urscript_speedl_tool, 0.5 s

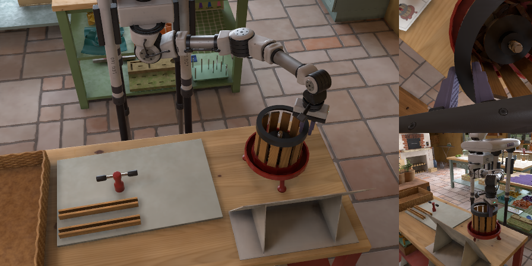R 379 1201 1102, 0 100 -1, -94 0 34, 20. Base. Camera 1439, 0 74 67, 100 0 0

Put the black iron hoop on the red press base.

speedl(in_tool([0.000, -0.002, 0.026, -0.01, 0.01, 0.00]), a=5)
rq_move(255)
set_base([0.000, 0.000, 0.000])
